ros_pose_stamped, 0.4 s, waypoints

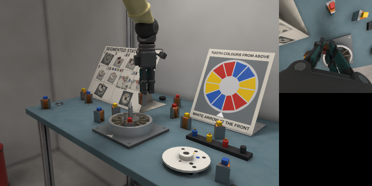R 768 -194 136, 2 0 -100, -55 -84 -1, 16. Base. Camera 92 -854 368, 67 70 -26, 72 -69 0
pose: {position: {x: 0.7679, y: -0.1940, z: 0.1359}, orientation: {x: -0.958, y: 0.285, z: -0.007, w: 0.002}}
gripper: {position: 0.0155}
base: {forward: 0.0000, left: 0.0000, turn_left: 0.000}

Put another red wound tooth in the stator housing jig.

pose: {position: {x: 0.7011, y: -0.1992, z: 0.1470}, orientation: {x: -0.927, y: 0.375, z: -0.001, w: 0.001}}
gripper: {position: 0.0000}
